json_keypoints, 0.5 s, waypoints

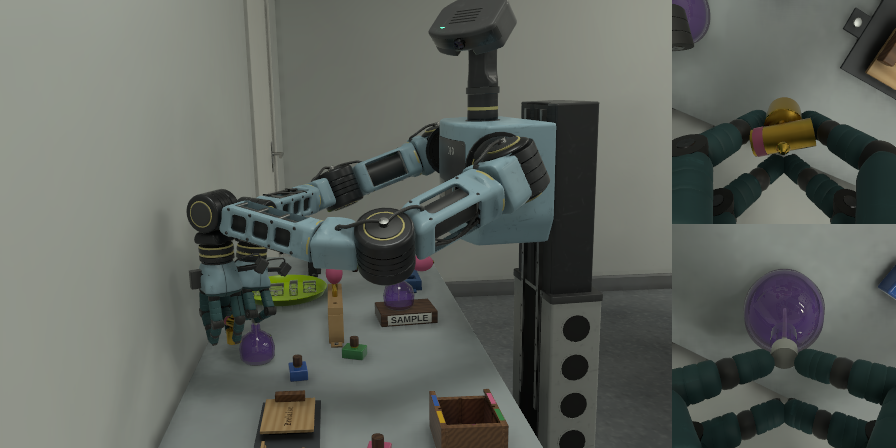R 551 73 79, 14 8 -99, -53 85 -1, 11, tips 19 -13 108, 19 14 108, -19 6 107, -19 -6 107. L 582 204 115, 0 0 -100, -38 93 0, 20, tips 19 18 131, 19 -18 131, -19 -6 130, -19 6 130. Base. Camera 466 1293 531, -8 -98 -21, -100 9 -4
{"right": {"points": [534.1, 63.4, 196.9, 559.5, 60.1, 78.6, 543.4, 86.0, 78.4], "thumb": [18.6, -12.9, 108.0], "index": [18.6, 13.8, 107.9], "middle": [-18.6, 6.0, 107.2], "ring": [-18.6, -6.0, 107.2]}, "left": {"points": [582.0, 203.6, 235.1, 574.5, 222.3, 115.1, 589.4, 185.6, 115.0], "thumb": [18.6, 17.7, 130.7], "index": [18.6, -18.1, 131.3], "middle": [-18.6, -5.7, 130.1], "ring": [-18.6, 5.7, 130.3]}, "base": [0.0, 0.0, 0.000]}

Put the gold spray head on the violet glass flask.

{"right": {"points": [533.8, 63.1, 191.8, 556.8, 64.4, 73.6, 546.2, 81.4, 73.4], "thumb": [18.6, -11.0, 109.0], "index": [18.6, 9.8, 107.9], "middle": [-18.6, 4.0, 108.2], "ring": [-18.6, -4.0, 108.2]}, "left": {"points": [582.0, 203.8, 235.2, 577.2, 215.5, 115.2, 586.5, 192.7, 115.1], "thumb": [18.6, 9.2, 128.1], "index": [18.6, -4.0, 126.4], "middle": [-18.6, 4.9, 124.9], "ring": [-18.6, -5.2, 125.3]}, "base": [-0.1, -0.1, 0.000]}
